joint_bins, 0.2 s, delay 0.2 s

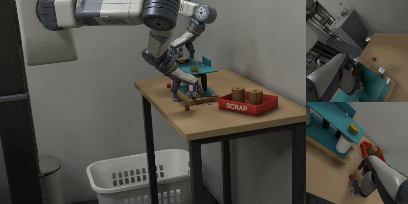R joints 92 40 -127 122 -151 64 -72, 483 -149 31, 0 0 -100, 100 -2 0, 22, tips 16 21 106, 17 73 108, 7 43 74, -10 40 66, -22 39 59. L joints 88 9 -104 58 111 -111 -157, 543 101 114, -1 -1 -100, 90 -44 0, 13, tips 18 -27 106, 18 -65 108, 6 -45 63, -10 -42 56, -22 -42 51. Torso joints 697. Base. Camera -4 -1795 540, 21 94 -28, 97 -24 -8

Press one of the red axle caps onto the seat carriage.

127 127 128 127 126 128 129 59 128 128 128 128 128 128 128 128 128 128 128 128 128 128 128 126 132 129 123 142 135 153 0 128 134 130 127 122 131 128 128 128 128 128 128 128 128 128 130 128 128 128
